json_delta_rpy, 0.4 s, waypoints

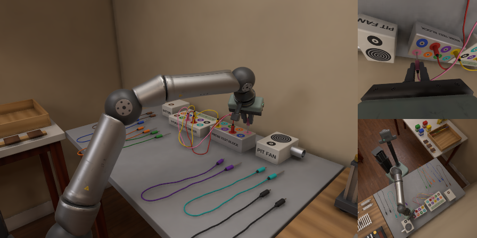R 660 -246 116, 58 7 -81, -12 99 0, 12. Base. Camera -184 -533 469, 76 54 -37, 57 -82 -3

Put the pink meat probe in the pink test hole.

{"arm": {"position": {"x": 0.0, "y": 0.0, "z": -34.0}, "rotation": {"roll": 0.3, "pitch": -0.4, "yaw": 0.0}, "grip": 0.00}}
